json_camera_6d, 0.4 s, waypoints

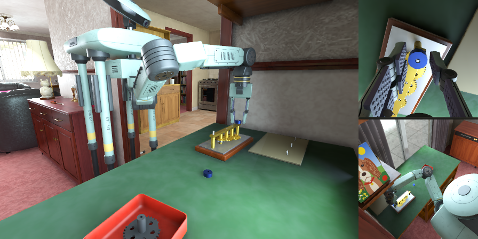R 253 -4 745, 1 97 25, 92 9 -38, 32. Base. Camera 1083, -1 -97 -25
{"arm": {"position": [0.253, -0.004, 0.745], "rotation": [0.388, -0.237, 0.891, 0.922, 0.092, -0.377], "gripper": 0.032}, "base": [0.000, 0.000, 0.000]}

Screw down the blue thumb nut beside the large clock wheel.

{"arm": {"position": [0.252, -0.004, 0.744], "rotation": [0.293, -0.245, 0.924, 0.956, 0.067, -0.285], "gripper": 0.032}, "base": [0.000, 0.000, 0.000]}
